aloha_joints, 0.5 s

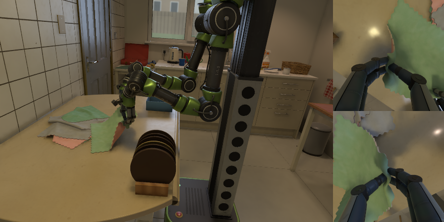R joints -23 10 103 21 -78 148, 517 8 905, 0 0 -100, -55 -84 0, 0, tips 0 -10 146, 12 6 147, -12 6 147. L joints 6 -6 121 32 -84 136, 469 198 913, 5 -5 -100, 72 -69 7, 0, tips 0 7 143, 12 -8 145, -12 -8 145. Torso joints 656. Base. Camera 241 1119 1342, 3 -93 -36, -100 -6 6
[0.110, -0.099, 2.105, 0.566, -1.468, 2.365, 0.00, 0.000, 0.007, 0.143, 0.012, -0.008, 0.145, -0.012, -0.008, 0.145, -0.402, 0.166, 1.792, 0.374, -1.359, 2.588, 0.00, 0.000, -0.010, 0.146, 0.012, 0.006, 0.147, -0.012, 0.006, 0.147, 0.656, 0.000, 0.000, 0.000]

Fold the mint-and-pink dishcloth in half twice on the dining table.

[-0.003, -0.088, 2.266, 0.495, -1.589, 2.534, 0.00, 0.000, -0.001, 0.140, 0.012, -0.001, 0.142, -0.012, -0.001, 0.143, -0.356, 0.092, 2.059, 0.354, -1.535, 2.681, 0.00, 0.000, 0.014, 0.133, 0.012, -0.011, 0.138, -0.012, -0.011, 0.138, 0.656, 0.000, 0.000, 0.000]
